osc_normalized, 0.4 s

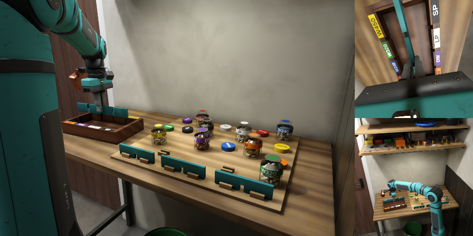R 554 361 96, 0 -1 -100, -100 0 0, 7. Camera -64 -295 331, 84 44 -31, 46 -89 -2

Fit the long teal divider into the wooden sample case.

[-0.004, 0.004, -0.017, -0.007, 0.004, 0.000, 1.00]
